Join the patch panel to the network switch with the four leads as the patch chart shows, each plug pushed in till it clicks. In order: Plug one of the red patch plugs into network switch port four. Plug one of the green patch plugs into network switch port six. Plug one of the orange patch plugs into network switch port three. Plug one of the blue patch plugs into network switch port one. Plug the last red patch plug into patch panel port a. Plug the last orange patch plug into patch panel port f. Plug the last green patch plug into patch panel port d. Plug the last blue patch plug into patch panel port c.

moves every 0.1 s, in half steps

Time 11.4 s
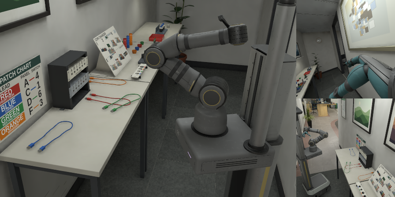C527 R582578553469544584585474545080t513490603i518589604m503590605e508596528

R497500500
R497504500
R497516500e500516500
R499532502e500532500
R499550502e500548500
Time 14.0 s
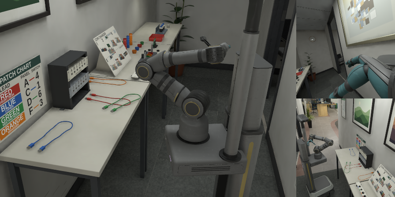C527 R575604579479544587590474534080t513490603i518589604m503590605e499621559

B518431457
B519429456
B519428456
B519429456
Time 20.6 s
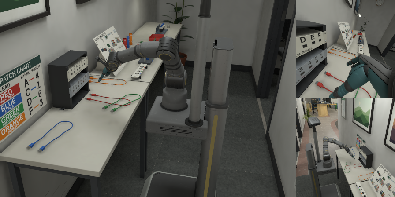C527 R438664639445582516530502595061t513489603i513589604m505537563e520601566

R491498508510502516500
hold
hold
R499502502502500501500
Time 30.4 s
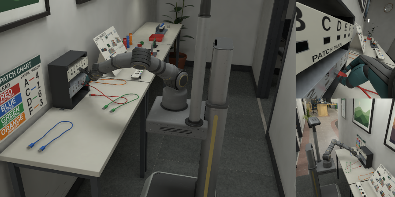C527 R410680651442580516519494598003t514528604i513550605m505538553e491615575

Rt501512496i502487496
Rt501514496i502485495
Rt502516494i503483493
Rt502518493i503482492
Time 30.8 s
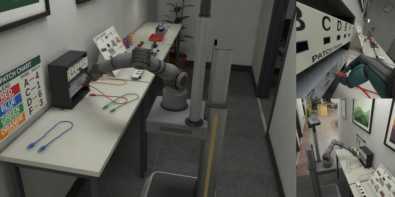C527 R409680651442580516519494598002t513529604i513550605m505538553e491615575

Rt503519493i504481492
hold
Rt503522491i505478490
R497496500t504528486i506472485
R497494500i506471484
R493494499t504529486
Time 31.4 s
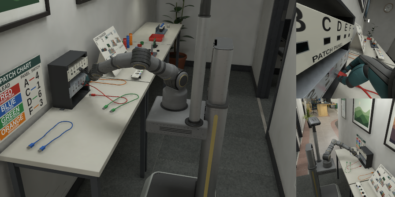C527 R409680651442580516519494598001t514530604i513550605m505538553e491615575

R490498500
R487500500
R486502499
R484502498
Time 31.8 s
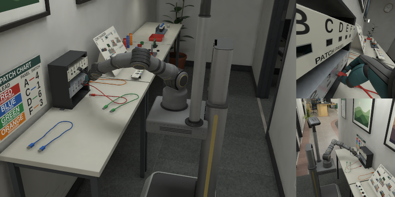C527 R409680651442580516519494598001t513530604i513550605m505538553e491615575

R482502496
R481502498
R478502498
R477502500
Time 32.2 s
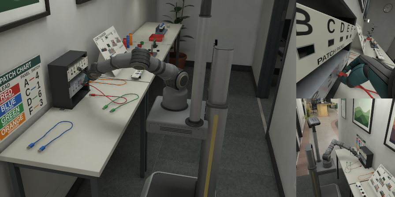C527 R408680651443580517520494598001t512530604i513550605m505538553e490616575

R476504499
R477504500
Rt506528486
hold
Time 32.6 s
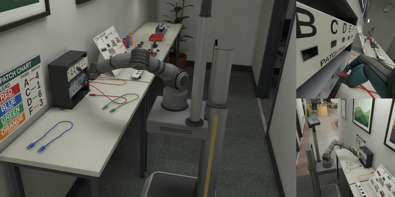C527 R407680651443580516520494598001t509531603i513551605m505538553e489616576

R484504498
hold
Rt506521491i505476489
R493502499t502507498i502491498
R499500502t500499500i500501500
Rt500498500
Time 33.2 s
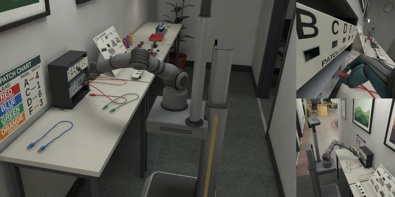C527 R406680651442580516519494598002t508531603i513553606m505538553e490616576

R503500502t501498500i500501499
R513500500496502502500t501498500i500501499
R528500497493504505500t501494500i500504499m500500501
R538502494491504505500t502494501i500504500m500500502
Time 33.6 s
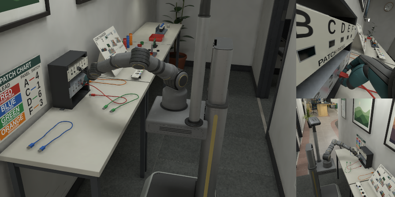C527 R408680651441580515520496598006t509527603i513555605m505538553e491614576

R539502495492504507500t503495501i500502500m500499506
R528502497m500500505
Rm500499504
Rm500500502
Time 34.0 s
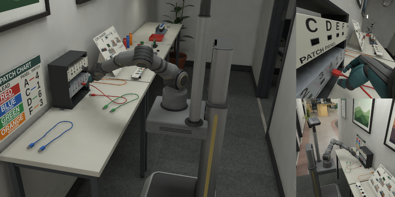C527 R413680650439578514521500598012t512523604i513557605m505537558e494612574

Rm500500502
Rt501500500m500500502
Rm500500502
Rm500500502
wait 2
R499498502t500504500i500496500m500500501
R496498502
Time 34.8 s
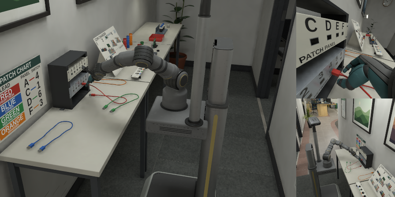C527 R413680650439578514521500598011t513523604i513557605m505537562e494612574

Rt500504500i500496500
Rt500504500i500496500
Ri500496500
Rt500503500i500496500
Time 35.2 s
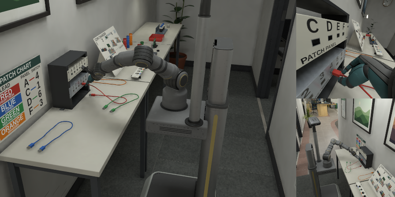C527 R413680650439578514521500598003t513528604i513551605m505537562e494612574

Rt500504500i501495500
Ri501495500
Rt500504500i500501500
Rt500502500i500501500
